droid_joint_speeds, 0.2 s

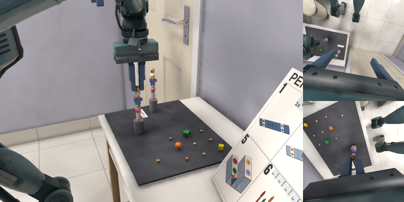R joints 114 21 -116 99 -69 71 164, 439 -63 925, -1 -1 -100, -100 7 1, 11. L joints 134 40 -103 104 -54 98 -118, 384 161 1130, 0 0 -100, 0 100 0, 110. Torso joints 338. Base. Camera 261 -740 1210, 28 86 -43, 95 -32 -3

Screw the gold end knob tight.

[-0.01, 0.00, 0.01, 0.00, 0.00, 0.00, -0.05, 0.92, 0.00, 0.00, 0.00, 0.00, 0.00, 0.00, 0.00, 0.00, 0.000, 0.000, 0.000, 0.00]
